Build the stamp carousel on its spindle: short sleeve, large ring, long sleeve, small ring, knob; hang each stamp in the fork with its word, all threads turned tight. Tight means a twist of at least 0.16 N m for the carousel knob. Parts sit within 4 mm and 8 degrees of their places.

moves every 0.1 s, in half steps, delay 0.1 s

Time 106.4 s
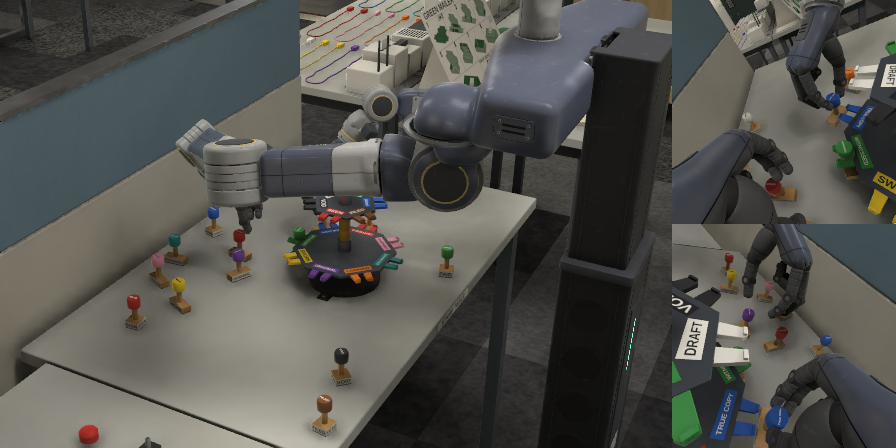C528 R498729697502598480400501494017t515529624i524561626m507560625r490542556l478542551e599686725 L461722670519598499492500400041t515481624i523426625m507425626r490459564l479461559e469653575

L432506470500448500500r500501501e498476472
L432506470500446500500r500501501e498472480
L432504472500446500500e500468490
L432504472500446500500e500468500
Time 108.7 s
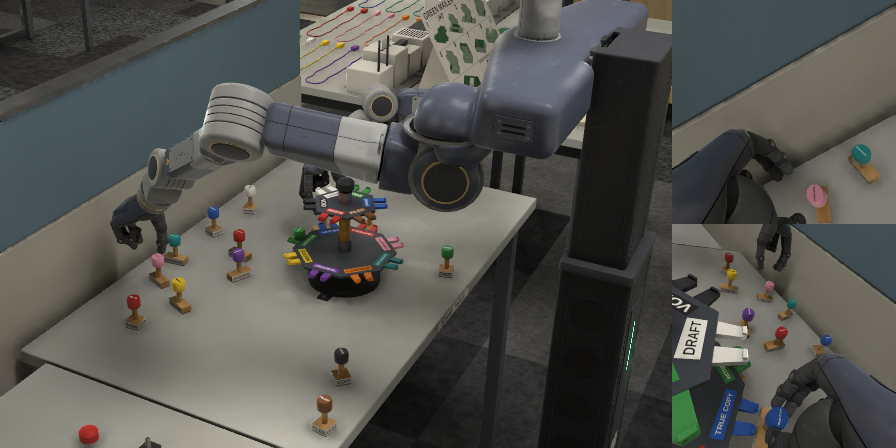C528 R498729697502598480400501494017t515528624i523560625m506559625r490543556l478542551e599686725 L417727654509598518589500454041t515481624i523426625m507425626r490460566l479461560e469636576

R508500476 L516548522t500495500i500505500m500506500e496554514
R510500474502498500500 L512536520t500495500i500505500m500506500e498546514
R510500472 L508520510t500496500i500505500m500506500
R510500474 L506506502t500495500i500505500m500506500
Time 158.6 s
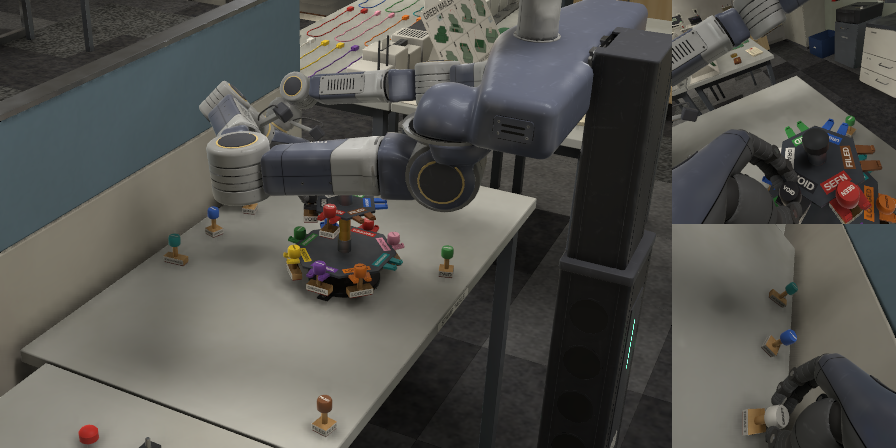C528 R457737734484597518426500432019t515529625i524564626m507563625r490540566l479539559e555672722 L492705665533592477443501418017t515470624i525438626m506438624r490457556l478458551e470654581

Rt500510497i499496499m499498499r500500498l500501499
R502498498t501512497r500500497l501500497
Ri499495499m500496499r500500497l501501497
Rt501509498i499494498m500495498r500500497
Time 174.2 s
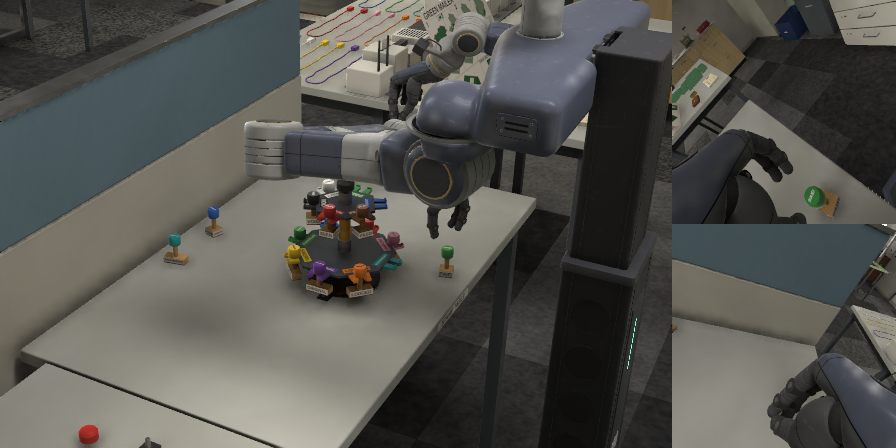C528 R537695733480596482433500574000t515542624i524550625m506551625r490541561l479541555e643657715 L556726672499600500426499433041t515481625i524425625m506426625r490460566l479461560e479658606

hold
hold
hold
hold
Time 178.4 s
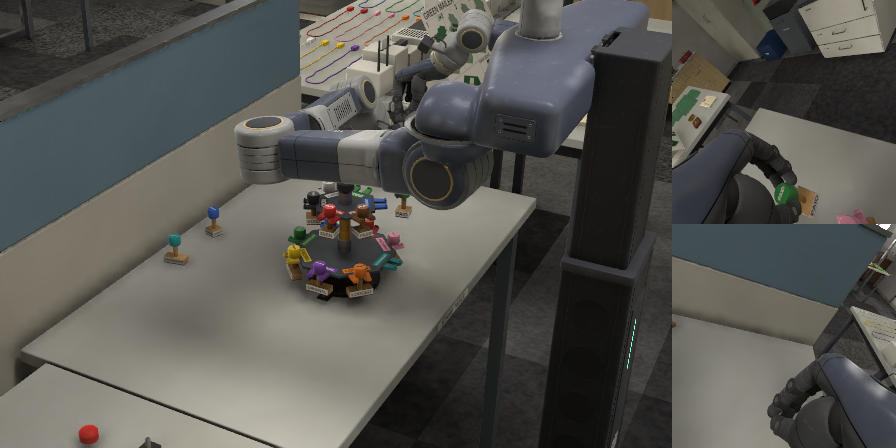C528 R539695734481597482432500574000t515542624i524550625m506551625r490541561l479541555e644657714 L535710684499600502413501451015t516468624i523440625m506435625r490457556l478459551e477656603

L440462524502518500500
L448476510502514502500
L462496490
L476510476
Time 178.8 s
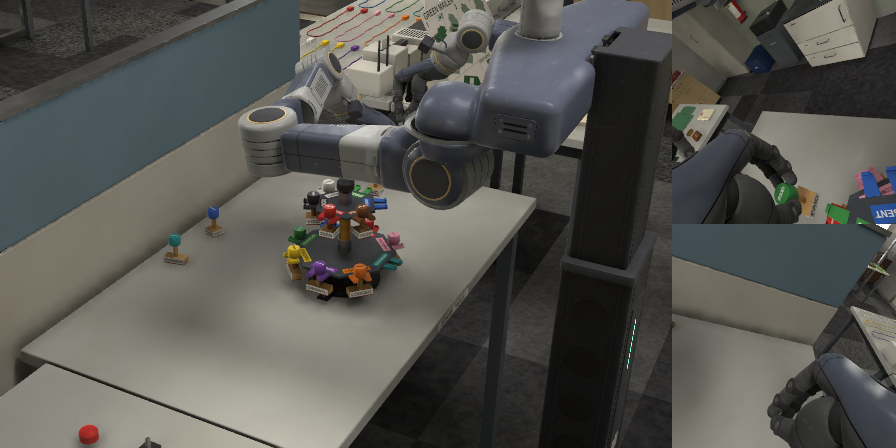C528 R539695734481597482433500574000t515542624i524550625m506551625r490541561l479541555e644657714 L522702689500600504407501462015t516468624i523440625m506435625r490457556l478459551e479654606

L488510480
L498504492500502500500
L502500498
L502498498t499489497
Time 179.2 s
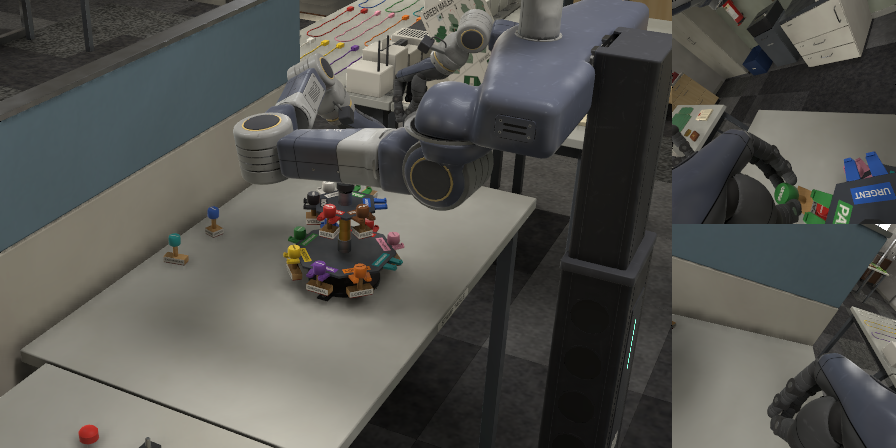C528 R539695734481597483432500574000t515542624i524550625m506551625r490541561l479541555e644657714 L520704686500600503407501463015t516468624i523440625m506435625r490457556l478459551e477656603

L500498496
L496500488500504500500
L494500480500508500500
L492500476500506500500
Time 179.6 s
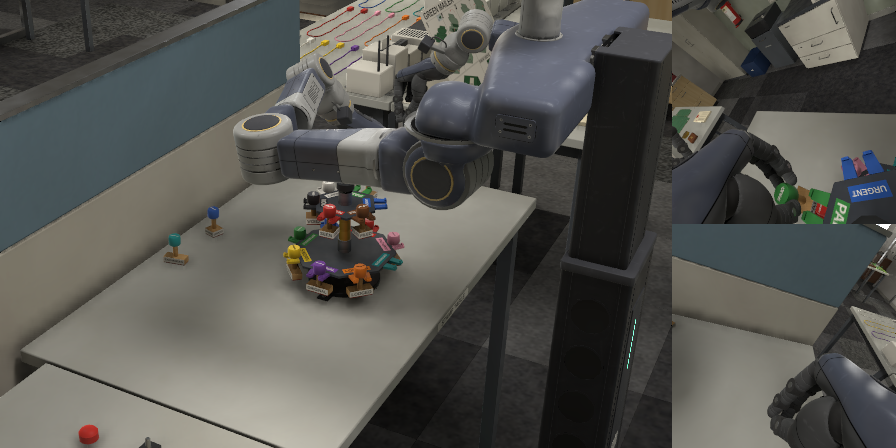C528 R539695734481597482433500574000t515542624i524550625m506551625r490541561l479541555e644657714 L519704684500600503406501465015t515468624i523440625m506435625r490457556l478459551e477656602

L488500474e490498480
L486500472e490498480
L488500474e492502482
L492502484500498500500e494500486
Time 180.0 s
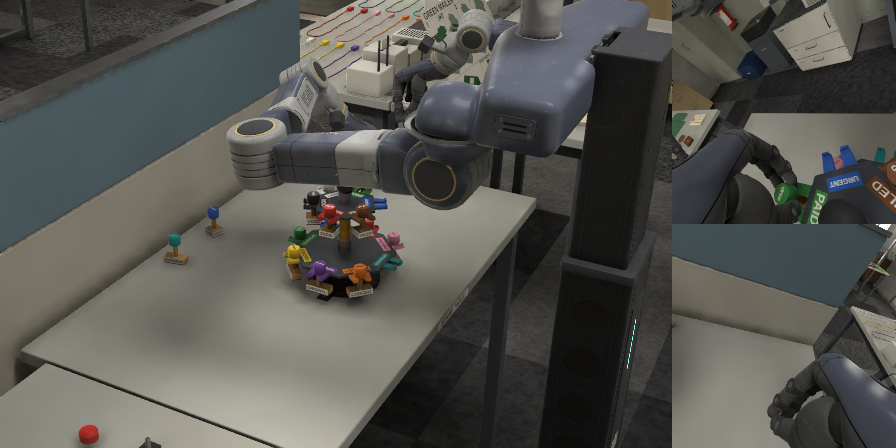C528 R539695734481597482432500574000t515542624i524550625m506551625r490541561l479541555e644657714 L516705679500600503406501467015t515468624i523440625m506435625r490457556l478459551e475656598

L496504492500496500500
L496504496500494500500
L498504494
L500502494500500500500
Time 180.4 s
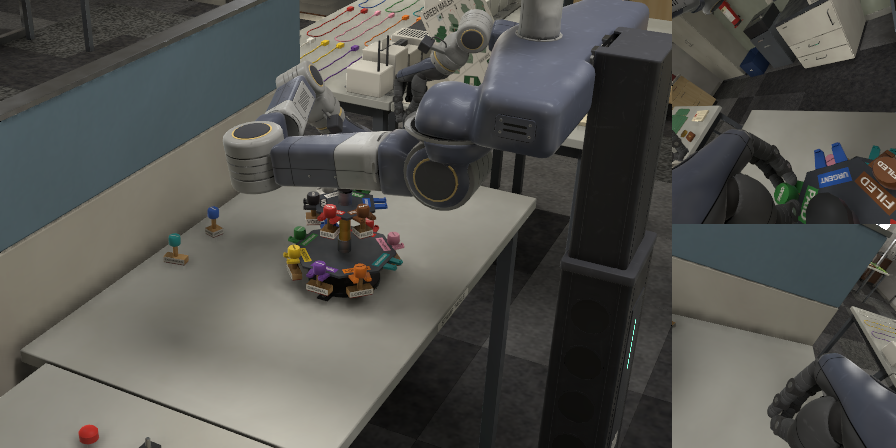C528 R539695734481597482432500574000t515542624i524550625m506551625r490541561l479541555e644657714 L515706678500600503407501464015t515468624i523440625m506435625r490457556l478459551e474656595

L500502494500502500500
hold
hold
hold
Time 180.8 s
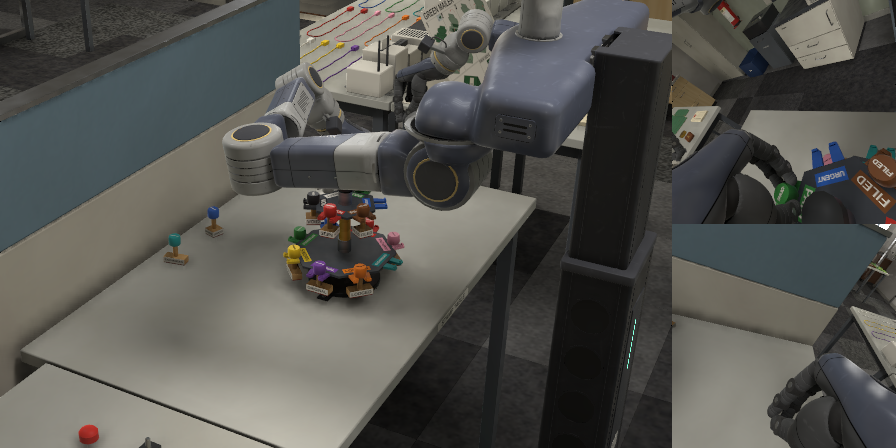C528 R539695734481597482432500574000t515542624i524550625m506551625r490541561l479541555e644657714 L515706677500600503406501465015t515468624i523440625m506435625r490457556l478459551e474657595

L502496496t500494499i500501500m500504499
L502494496t499500500i500501500m500501500
L500492498t500501500i500499500m500499500
L500492500t500502500i500497500m500497500
L496484514t500503500i500495500m500496500
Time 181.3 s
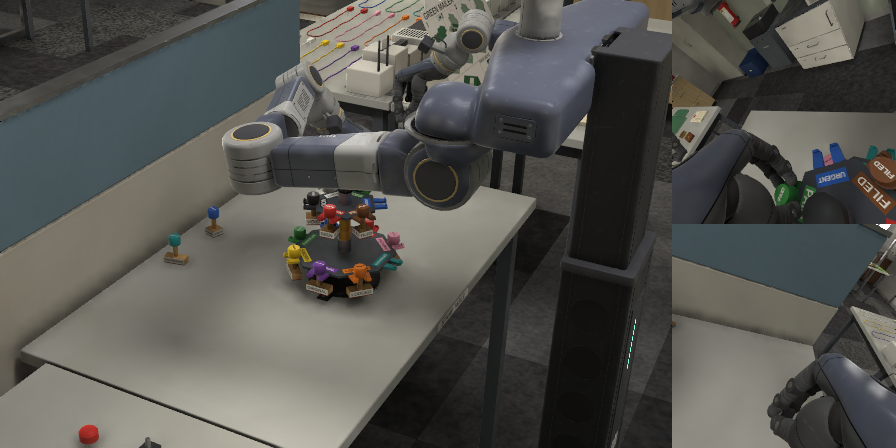C528 R539695734481597482432500574000t515542624i524550625m506551625r490541561l479541555e644657714 L515705677500600503406501465018t514470625i524440625m506434626r490457556l478459551e474656595

L488476532t500508499i500491500m500492499r500501502l500501501
L480482546502494500500t500510500i500489501m500492500r500503503l501503503
L474494556506486502500i500492500m500496500r500502506l500502505
L466512568510474506500i500495500m501499500r500501504e514498526
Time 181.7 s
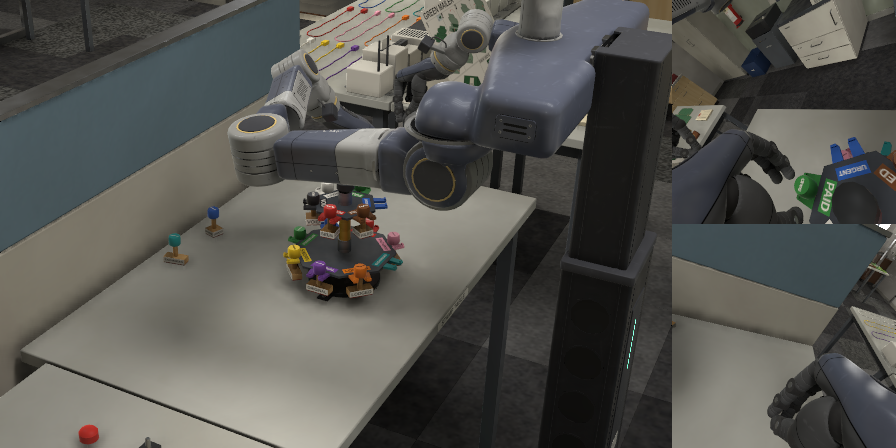C528 R539695734481597483432500574000t515542624i524550625m506551625r490541561l479541555e644657714 L512702684500600503407501463034t514477624i524430625m506426625r490459558l478460552e476655600

L458528576512464508500l500500502e514500524
L444538576514460510500t501501500r500500502l501500502e514508520
L430542572516456512500e512514518
L416542555514454512500r500500502l501500502e508516510
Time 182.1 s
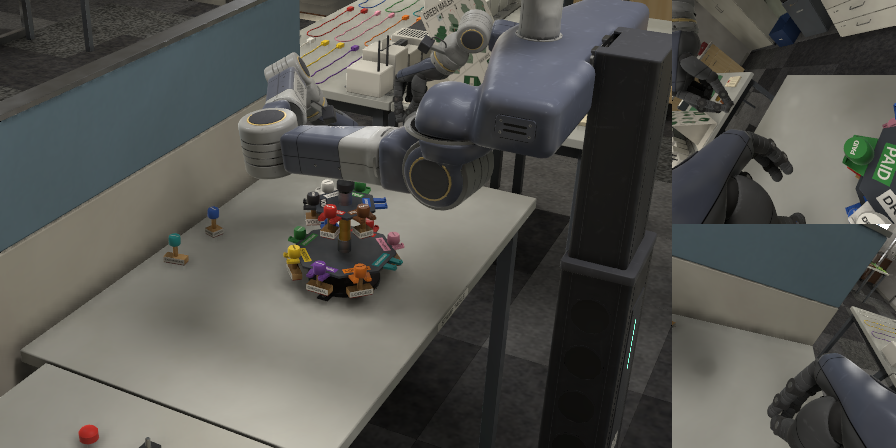C528 R539695734481597482433500574000t515542624i524550625m506551625r490541561l479541555e644657714 L502707701493599510419500442041t515481625i524425625m507425625r490460562l478461556e479655606

L406542539514456514500r500500502l500500502e504516504
R500498496 L398540523512456516500r500500502e500512494
L394538507510456516500r500500502l500500501e496508490
L392536495510456516500e494508488
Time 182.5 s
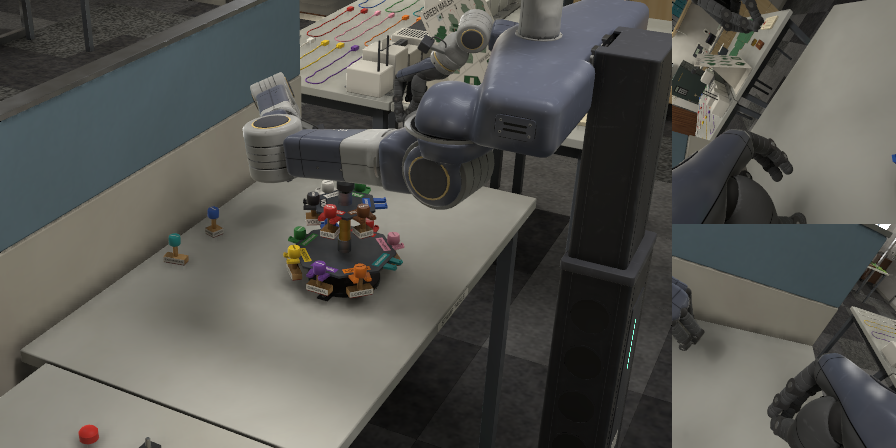C528 R539695734481597482433500574000t515542624i524550625m506551625r490541561l479541555e644657714 L482716711479597515442500418041t515481625i524425625m507425625r490460565l479461559e480658607

L392536489508456516500e496502492
L396532485506460516500
L406526483506464516500
L430520486504470512500
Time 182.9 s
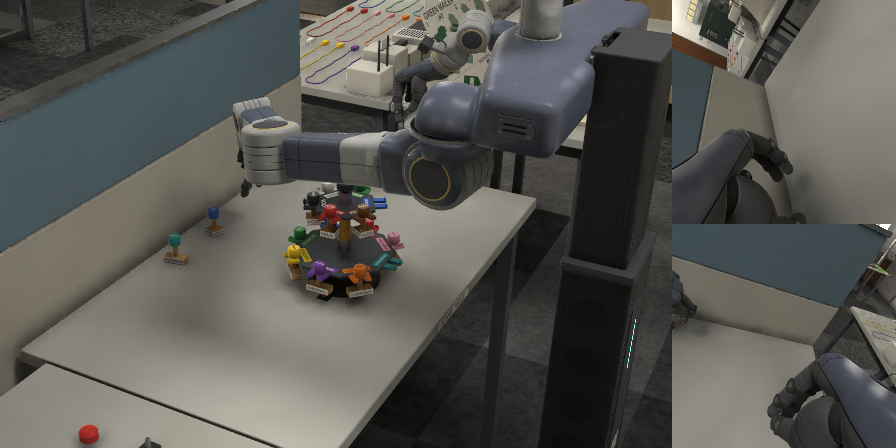C528 R539695734481597482432500574000t515542624i524550625m506551625r490541561l479541555e644657714 L457724710464593510471500404041t515481625i524425625m507425625r490460566l479461559e479659606

L452514490502480508500
L478506494502490506500
hold
hold
